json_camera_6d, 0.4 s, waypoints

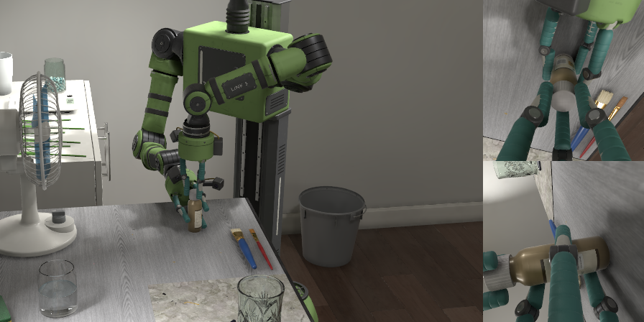R -105 134 1958, 36 57 -74, -57 76 31, 46. L -111 71 1934, -4 93 37, 47 -31 82, 26. Camera 895, 4 -93 -37
{"right": {"position": [-0.105, 0.134, 1.958], "rotation": [-0.735, -0.312, -0.602, -0.575, 0.758, 0.308], "gripper": 0.046}, "left": {"position": [-0.111, 0.071, 1.934], "rotation": [-0.880, -0.209, 0.427, 0.474, -0.311, 0.824], "gripper": 0.026}}

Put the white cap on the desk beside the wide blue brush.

{"right": {"position": [-0.105, 0.134, 1.958], "rotation": [-0.735, -0.314, -0.601, -0.575, 0.758, 0.307], "gripper": 0.034}, "left": {"position": [-0.111, 0.067, 1.932], "rotation": [-0.980, -0.108, 0.169, 0.197, -0.357, 0.913], "gripper": 0.012}}
